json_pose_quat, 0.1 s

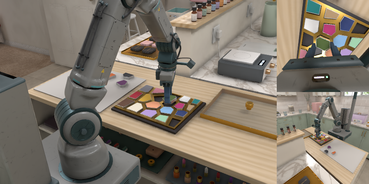R 483 -48 50, 0 -1 -100, -92 -38 0, 49. Camera -381 -544 609, 71 53 -47, 57 -82 -5
{"arm": {"position": [0.483, -0.048, 0.050], "rotation": [0.002, 0.831, -0.556, 0.003], "gripper": 0.049}}

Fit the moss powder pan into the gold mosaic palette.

{"arm": {"position": [0.483, -0.048, 0.048], "rotation": [0.001, 0.831, -0.556, 0.003], "gripper": 0.039}}
